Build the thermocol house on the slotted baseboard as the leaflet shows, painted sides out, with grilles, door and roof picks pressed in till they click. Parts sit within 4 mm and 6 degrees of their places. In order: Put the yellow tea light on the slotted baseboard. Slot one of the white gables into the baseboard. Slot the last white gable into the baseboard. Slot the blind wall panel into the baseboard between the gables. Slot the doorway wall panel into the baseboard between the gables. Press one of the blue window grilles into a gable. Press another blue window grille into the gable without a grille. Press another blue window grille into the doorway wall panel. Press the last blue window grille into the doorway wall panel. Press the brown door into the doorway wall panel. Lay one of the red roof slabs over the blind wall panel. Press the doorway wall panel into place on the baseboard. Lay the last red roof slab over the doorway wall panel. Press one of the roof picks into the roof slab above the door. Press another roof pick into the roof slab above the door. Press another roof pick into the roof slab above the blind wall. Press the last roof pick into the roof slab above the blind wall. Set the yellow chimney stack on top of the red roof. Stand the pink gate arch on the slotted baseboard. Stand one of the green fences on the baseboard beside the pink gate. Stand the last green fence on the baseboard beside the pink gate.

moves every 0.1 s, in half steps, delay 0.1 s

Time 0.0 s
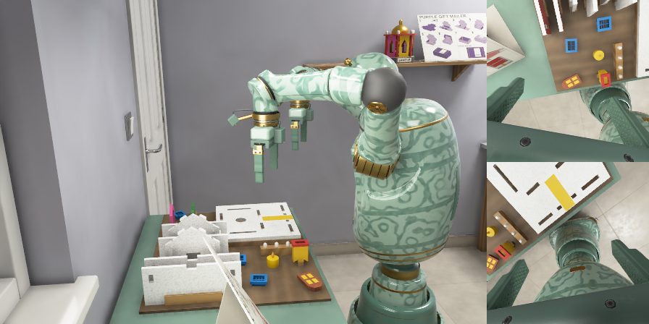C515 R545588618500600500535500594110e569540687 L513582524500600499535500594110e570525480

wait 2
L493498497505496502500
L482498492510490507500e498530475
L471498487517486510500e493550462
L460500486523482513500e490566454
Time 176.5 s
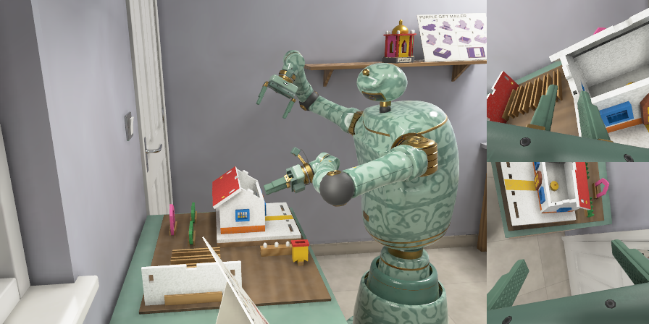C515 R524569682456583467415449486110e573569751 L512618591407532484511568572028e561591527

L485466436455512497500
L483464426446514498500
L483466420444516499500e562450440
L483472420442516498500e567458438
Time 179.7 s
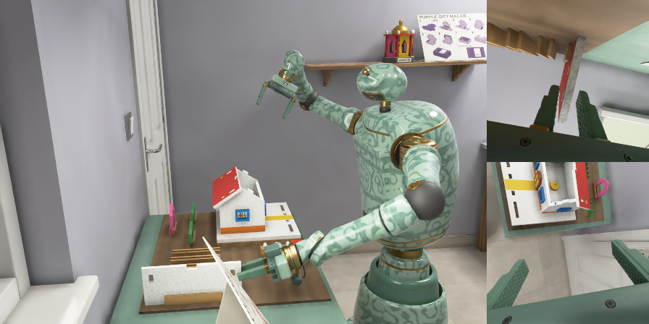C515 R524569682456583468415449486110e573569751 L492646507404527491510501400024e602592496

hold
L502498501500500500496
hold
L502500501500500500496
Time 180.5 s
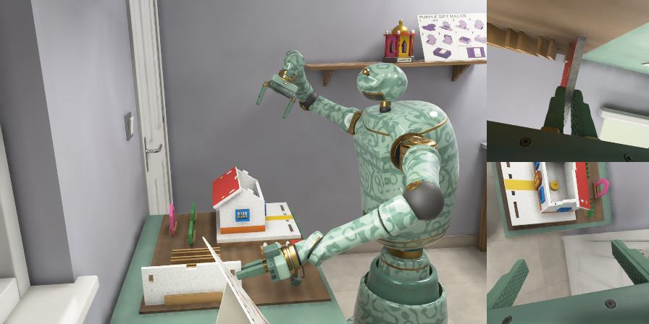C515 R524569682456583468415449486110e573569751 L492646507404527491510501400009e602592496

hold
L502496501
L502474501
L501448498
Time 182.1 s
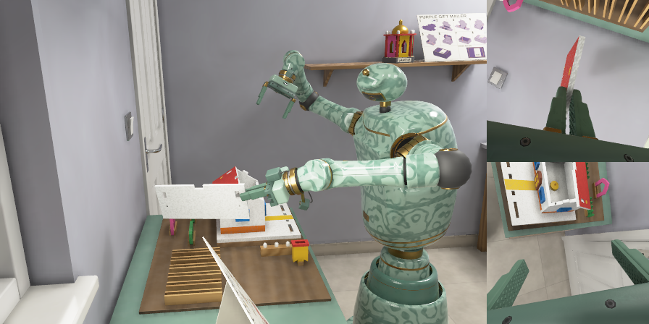C515 R524569682456583468415449486110e573569751 L496596529411533532475525406006e614572494

L514462548514522493500e490520498
L513464550516522494500e486530496
L514470548514522493500
L513476543514520493500
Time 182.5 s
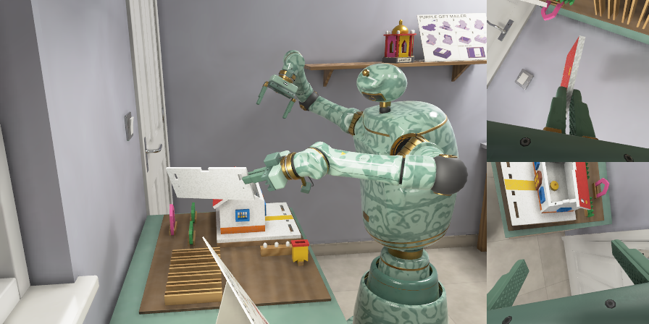C515 R524569682456584468415449486110e572569751 L499589539420533550462536415006e611578494

L514476541515520491500
Re499500502 L518476552516526490500e469538506
L522478567519532487500e456542511
L522488567522532486500e459534512
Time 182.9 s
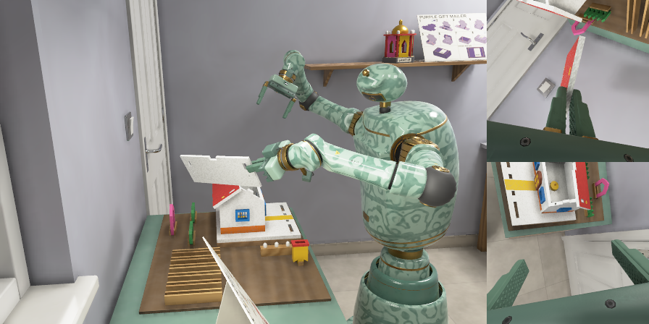C515 R524568682455583468415449486110e572569751 L503584551434533568450549428006e604586495

L521494564520532485500e459524514
L522506567518536484500e452532520
L523518576519540482500e445542526
L522536582521542479500e435556537
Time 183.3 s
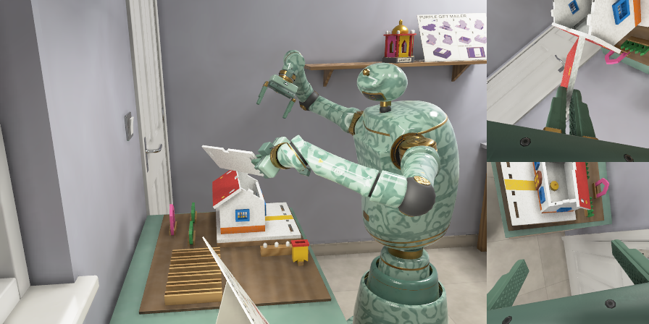C515 R524569682455583468415449486110e573569751 L507585566460528587441565452006e594593499

L520554586520546476500e429570551
L518570583520546476500e427582566
L510576575516542479500e433592580
L503580563511536481500e439592591
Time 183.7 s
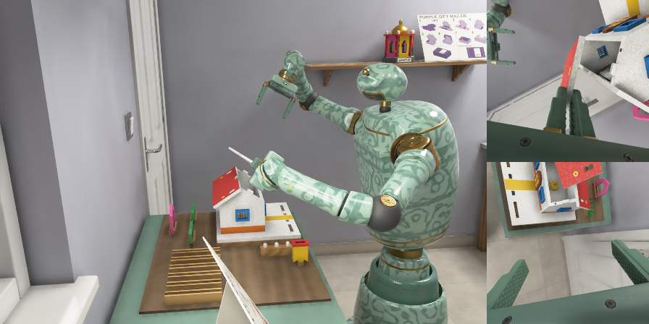C515 R524569682455583468415449486110e573569751 L510597582492519598441578480006e582605508

L493580550507530484500e450578596
L488566532504518491500e466552577
L484548515502508496500e480528550
L488524501e491510525
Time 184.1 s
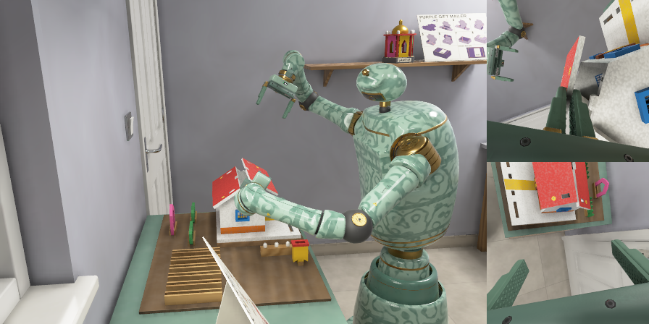C515 R524569682456583468415449486110e572569751 L507614591513513598447585496006e570623530

L496508498
L500500500
hold
hold
hold
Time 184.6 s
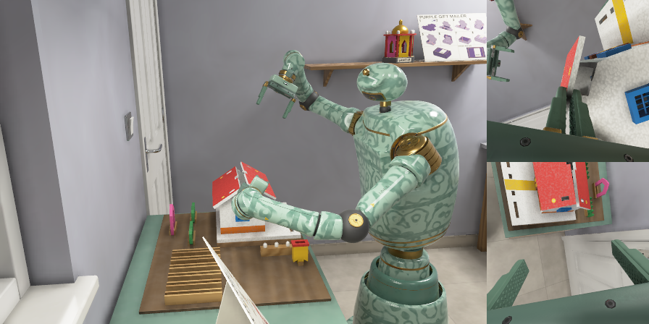C515 R524569682456583468415449486110e573569751 L507616591513513598447585496006e570623531

hold
L501496498
hold
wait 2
L494506504498502504500
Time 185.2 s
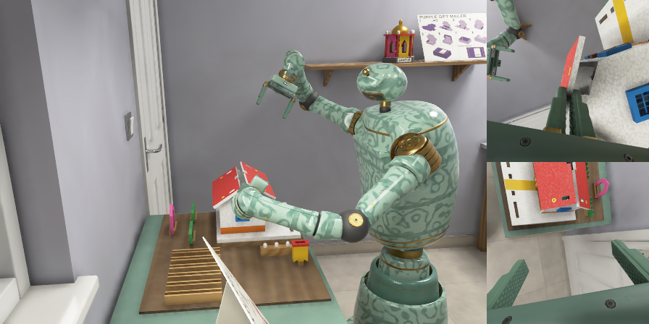C515 R524569682456583468415449486110e573569751 L507615591513513598447585495006e570623531

L489510506498504505500
L491508505e489500519
hold
hold
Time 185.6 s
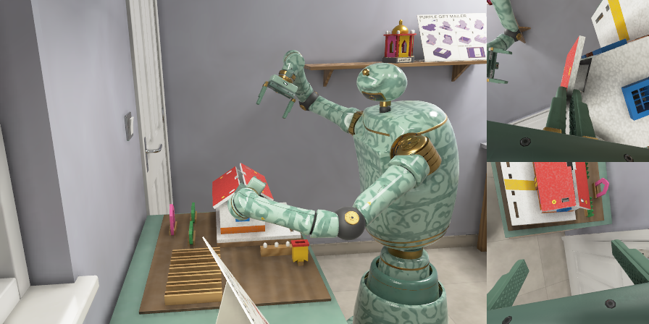C515 R524569682456583468415449486110e573569751 L505617592514514598445583496006e568623533

hold
hold
hold
hold
L500502500500502500500e495504511
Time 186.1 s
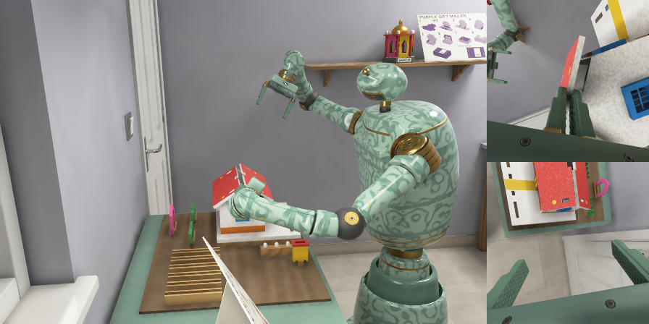C515 R524569682456583468415449486110e573569751 L505617592514514598445583496006e568623534

L494512499e492508523
L487518499e491508525
L491512500
L499504502500500500500
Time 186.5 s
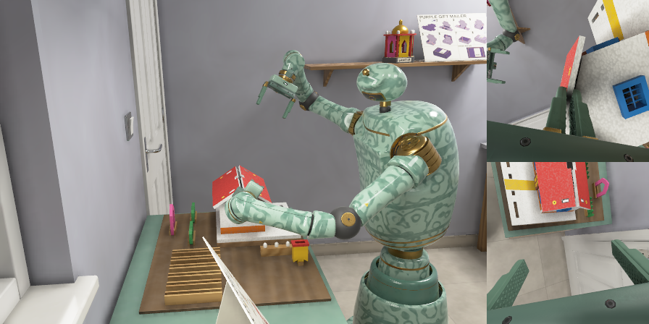C515 R524569682456583468415449486110e572569751 L503620592515514598445583496006e566624538

hold
hold
L501498498500500500514
hold
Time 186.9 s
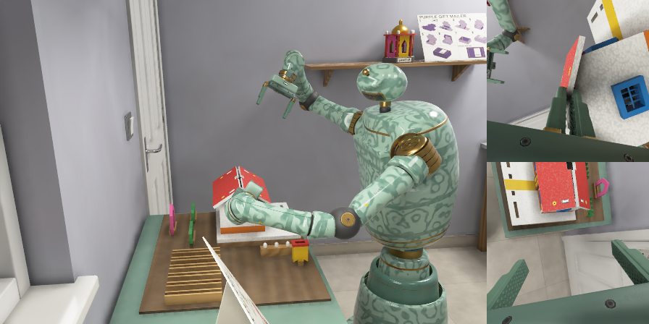C515 R524569682456583468415449486110e572569751 L503620592515514598445583496014e566624538

hold
hold
L501498498
L496496479
L495492458498500499504e494486499
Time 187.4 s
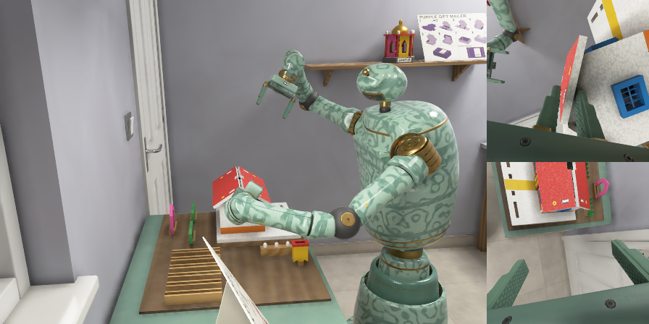C515 R524569682456583468415449486110e572569751 L503620590515514598445583496020e566623537

L501490459484502493500e489478500
L509488471466506487500e487464490
L517490488453506483500
L523494504445504480500
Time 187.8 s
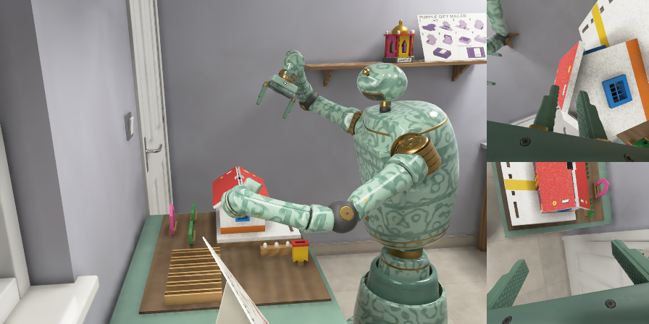C515 R524569682456583468415449486110e573569751 L504618583519529594451585483024e564619537

L528500506441502480500
L531506503441498480500
L533514500443494481500
L536522494443492481500
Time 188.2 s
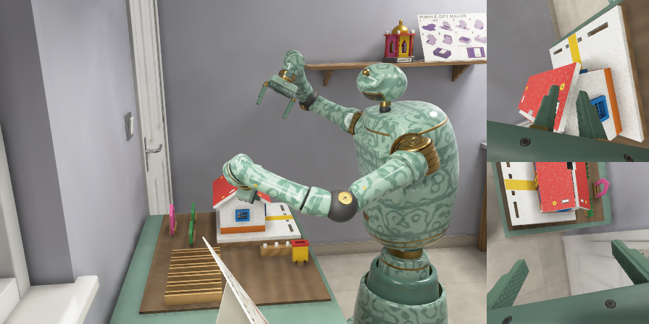C515 R524569682456583468415449486110e572569751 L510619584527563573465577447024e562609532

L538528489442488483500
L539532482444484483500
L544538476446482484500
L548542467447480487500
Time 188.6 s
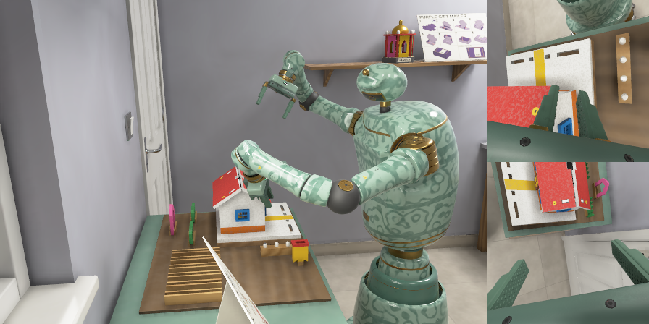C515 R524569682456583468415449486110e572569751 L520627581532586540484546413024e563600527

L552548458444476488500
L556552453448476490500
L557562456456480491500
L551564464466484493500
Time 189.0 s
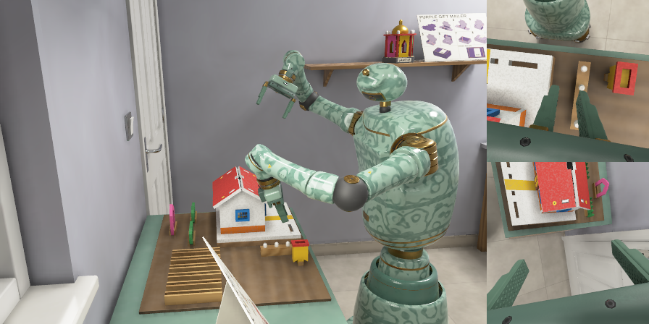C515 R524569682456583467415449486110e572569751 L532639572536593510503510401024e567597521

L538556480480490495500
L522540495
L511522500
L504504502500500500500
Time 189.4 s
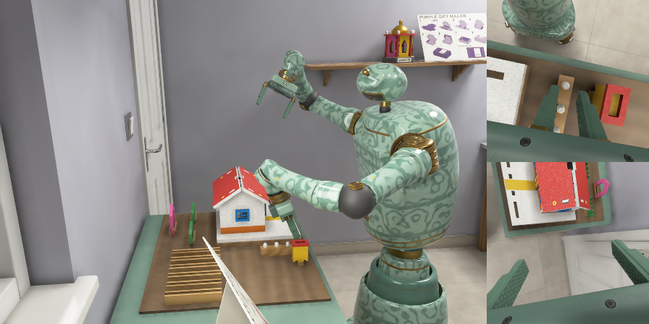C515 R524569682456583468415449486110e572569751 L537649569537593503507501400024e569601519

hold
hold
L507514503502500496500
L513528506501498494500
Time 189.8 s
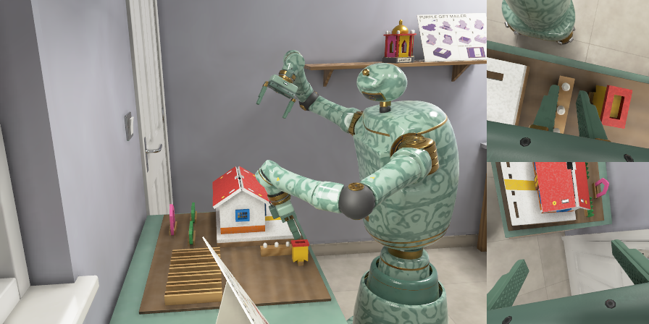C515 R524568682455583468415449486110e572569751 L538650569539592504508501400024e569602519

L514530504
L513524501501498498492
L508512501
L502504501500500500493
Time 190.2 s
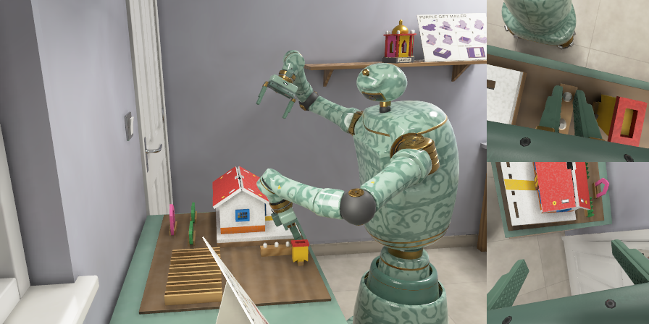C515 R524569682456583468415449486110e572569751 L540655570541591505509501400016e570605519

hold
L500498500500500500496
hold
L500496500499500502496
L501474498
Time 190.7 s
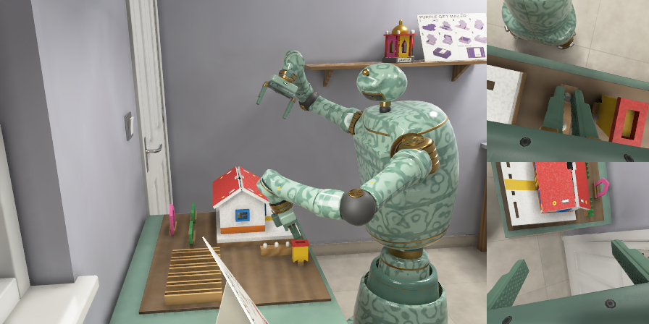C515 R524569682456583468415449486110e572569751 L540655570540591504509501400011e570605519

L500448500
L491424509499502506500
L481410522496502514500
L471406535495500522500
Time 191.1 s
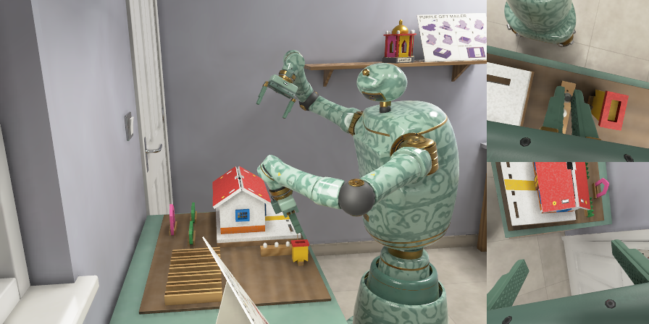C515 R524569682455583468415449486110e572569751 L538640572535594503508500400011e567594520

L465406543496500529500
L464410552498500534500
L463414558498500539500
L460422563499500541500
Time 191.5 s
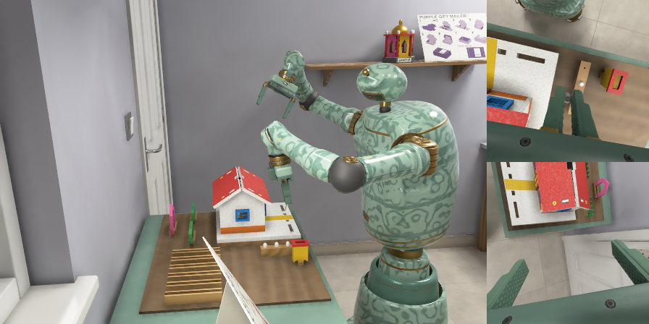C515 R524569682456583468415449486110e572569751 L531622582514599500508499400011e564584524

L460436563500500539500
L458460554500500533500
L460486541502500525500
L466512522502500516500
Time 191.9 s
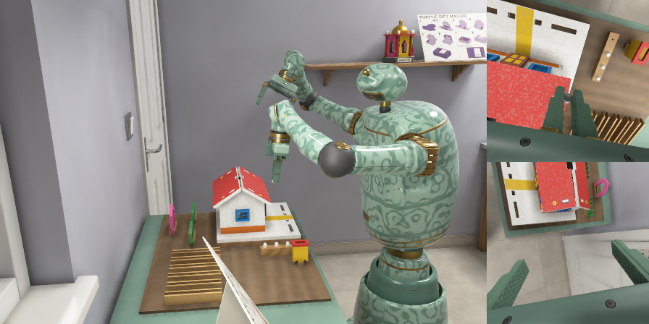C515 R524569682455583468415449486110e572569751 L520611595486599499509500400011e558578535

L473528506501500507500
L486520498
hold
hold
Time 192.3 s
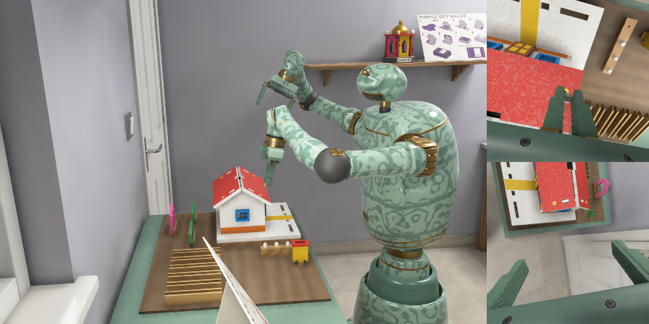C515 R524569682456583468415449486110e572569751 L516615595483598499509501400011e557582536

hold
hold
hold
L502500501
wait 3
L496510500501500503500
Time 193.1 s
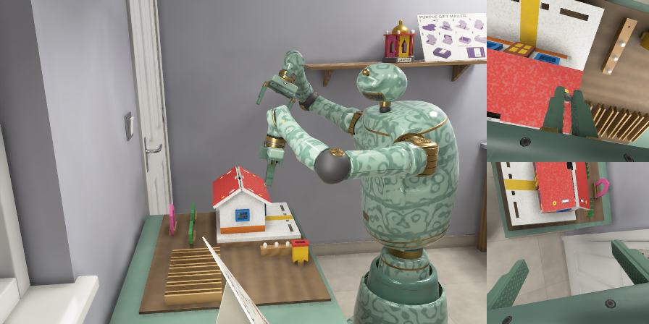C515 R524569682456583468415449486110e572569751 L516615596483598499509501400011e557582536

L491520500501500507500e501532498
L487524499
L487524499
L487522501
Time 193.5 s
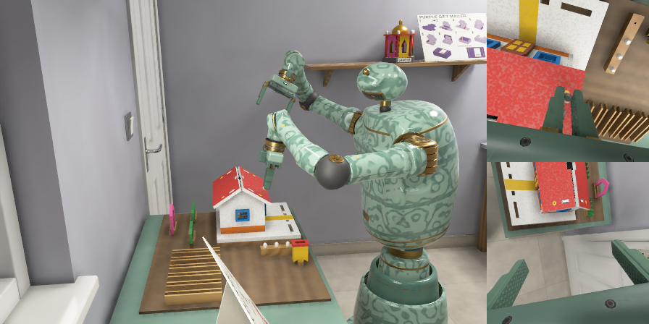C515 R524568682456583468415449486110e573569751 L514620595480598499509501400011e557588536

L487520499
L492514499
L494510499
L496508500
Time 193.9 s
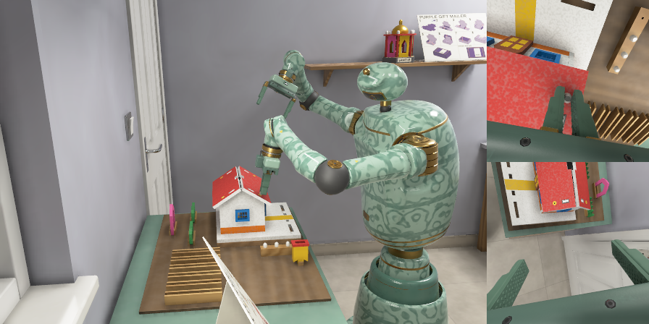C515 R524568682455583468415449486110e573569751 L512623595480598499509501400011e556591537

hold
hold
hold
L503498499
L504496500
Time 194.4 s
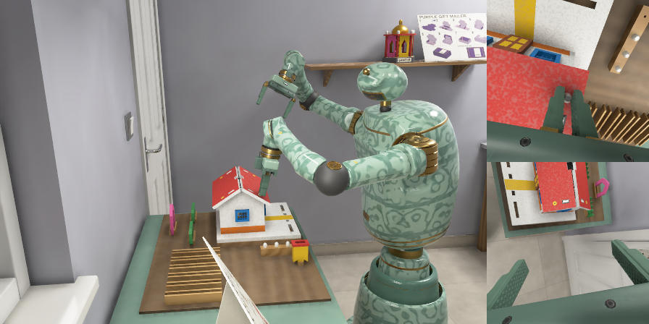C515 R524569682455583468415449486110e573569751 L511624595480598499509501400011e556591537

hold
hold
hold
L500500500
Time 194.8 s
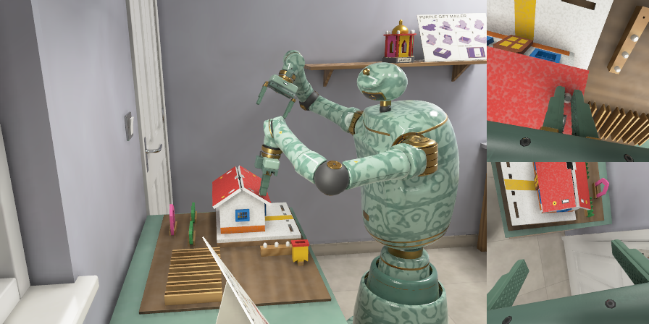C515 R524569682455583468415449486110e573569751 L512623595480598499509501400011e556591537

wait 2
L500502500
L498502499
L498504499
hold
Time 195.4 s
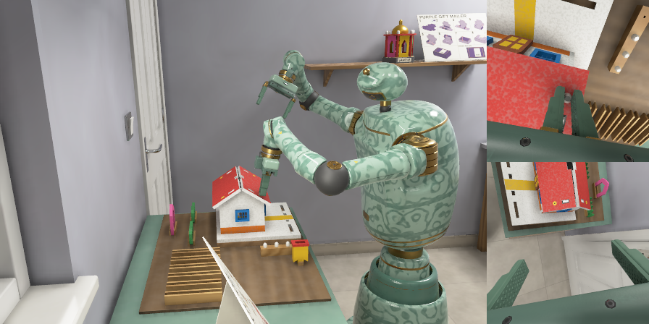C515 R524568682455583468415449486110e573569751 L511623595480598499509501400011e556591537

hold
hold
L502500501
L504496500
hold
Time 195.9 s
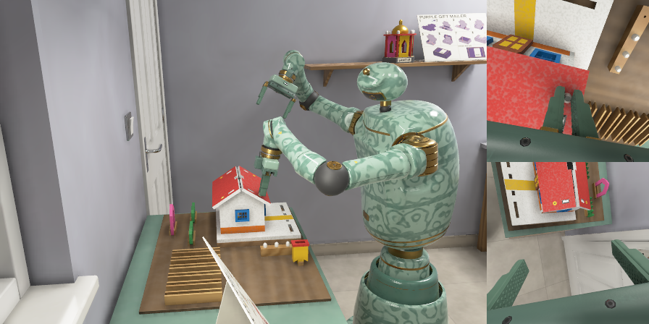C515 R524569682456583468415449486110e573569751 L512623595480598499509501400011e556591537

hold
hold
L500500500
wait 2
L500500500500500500511
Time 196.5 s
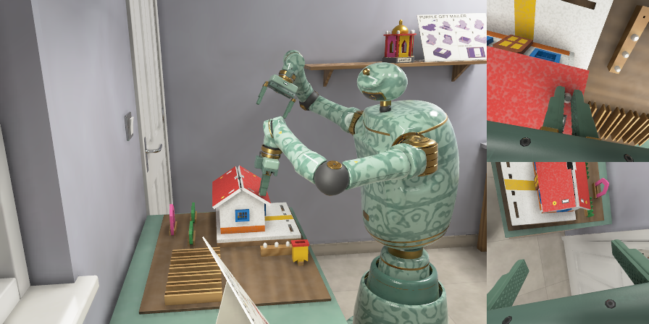C515 R524569682455583468415449486110e573569751 L512623595480598499509501400011e556591537

hold
hold
hold
L503496499
L507478499
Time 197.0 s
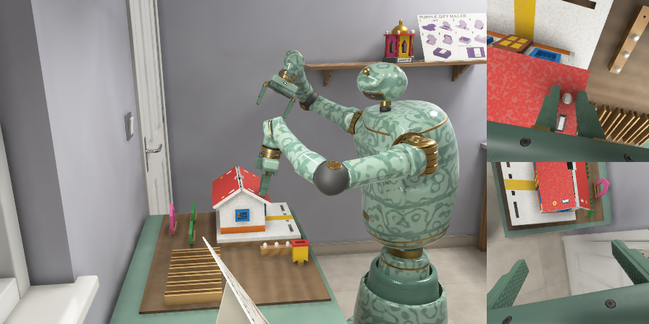C515 R524569682456583468415449486110e573569751 L511623595480598499509501400022e556591537

L511460496501498498500
L513466477506486487503
L512488453511472474500
L509512436513462466500
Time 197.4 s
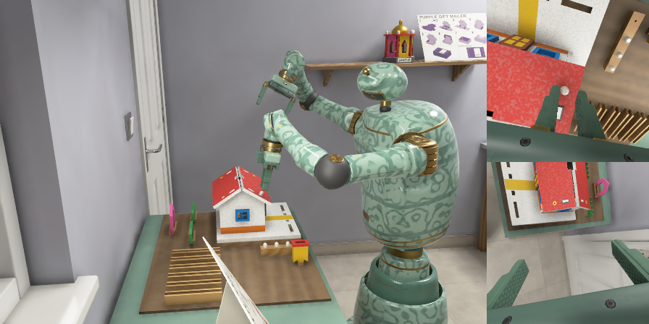C515 R524568682455583467415449486110e573569751 L514617592486599501516504401025e558584533

L505532430514456465500
L504546432516456465500
L506558433516456465500
L509568436513454466500
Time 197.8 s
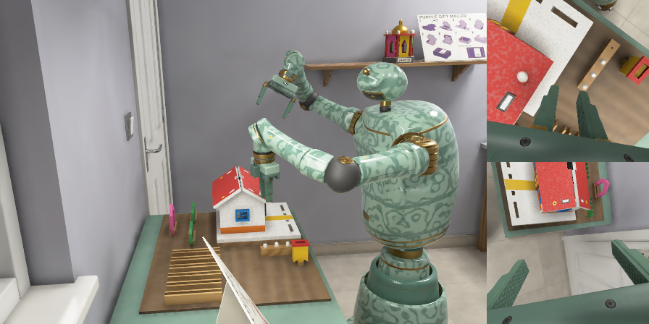C515 R524569682456583467415449486110e573569751 L515625577511599513549506413025e563588525

L513576442512456468500
L518578460511464476500
L521578479507474484500
L518562495504486491500
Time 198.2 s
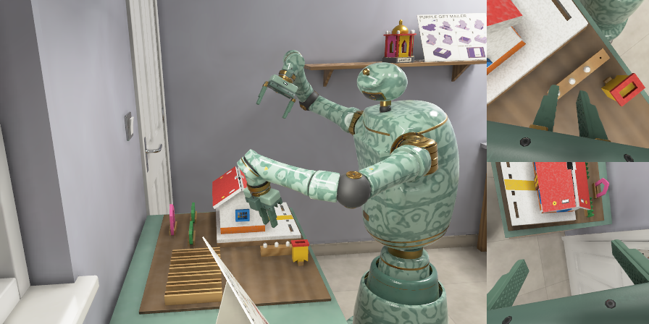C515 R524569682456583468415449486110e573569751 L518642566525593527573500432025e568598519

L513540506
L507520508
hold
hold
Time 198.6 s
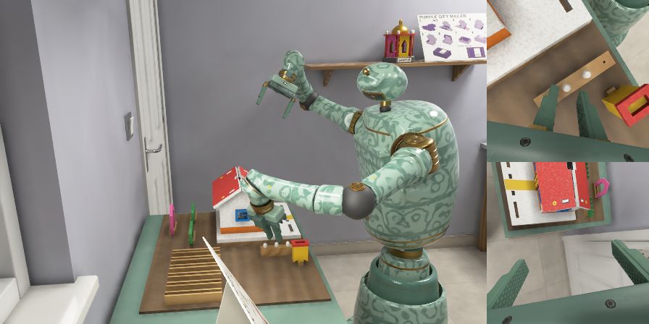C515 R524569682456583468415449486110e573569751 L520650567527592529576499435025e569601519

hold
hold
L504510506499498502500
L508522512
L510524511
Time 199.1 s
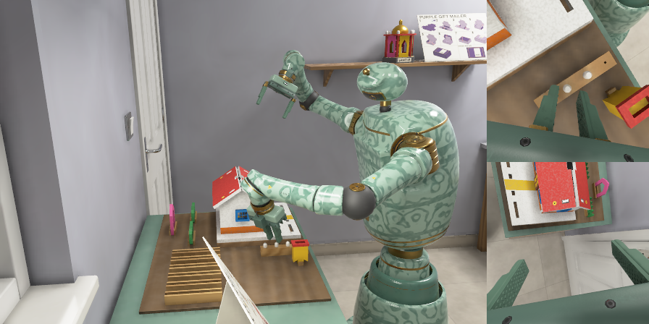C515 R524569682456583468415449486110e573569751 L521652568526592529576499435025e570602519

L507522508502500501492
L505512504
L504502502500500500493
L500498500
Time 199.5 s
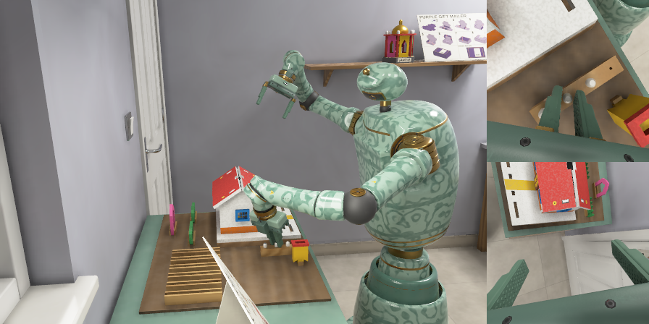C515 R524569682456583468415449486110e573569751 L522656569525592530576500435011e570604519

L500498500500500500496
hold
L500496500500500500496
L501476498
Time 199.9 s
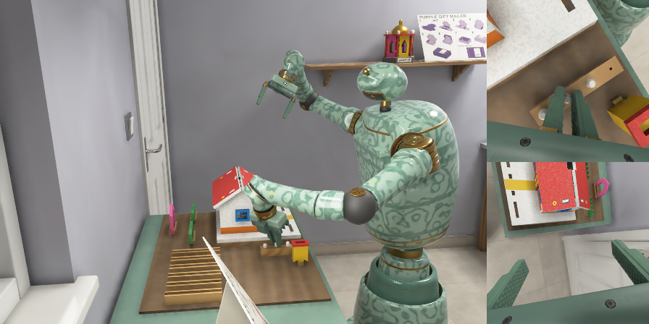C515 R524569682456583468415449486110e573569751 L522655569526592530576500435011e570604519

L504450502499498502500
L511432518496494505500
L520424538490490507500
L527428556488484512500
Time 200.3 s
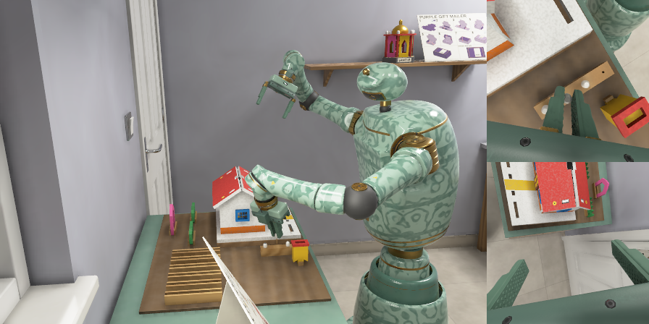C515 R524569682456583468415449486110e573569751 L523644572522593528578500438011e570597517

L532434571486480516500
L533440578488478517500
L528442583491476520500
L521446589495474522500
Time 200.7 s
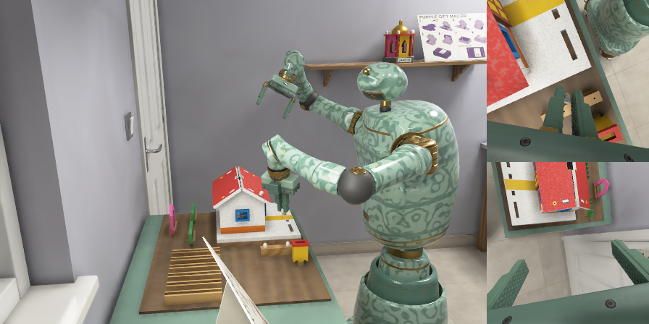C515 R524569682456583468415449486110e573569751 L530630588507598520587504451011e566586521

L515448592498474523500
L507452597502474525500
L500456597506476527500
L495464585509480524500
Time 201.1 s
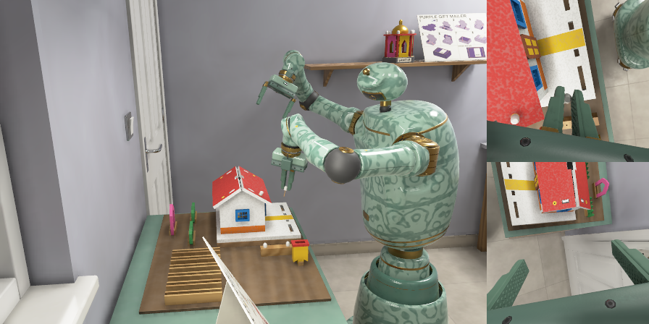C515 R524569682456583468415449486110e573569751 L532619609485597517593520469011e559575534

L491470573511482520500e478484554
L483474571513482519500
L475476579517482521500
L466476590523482521500
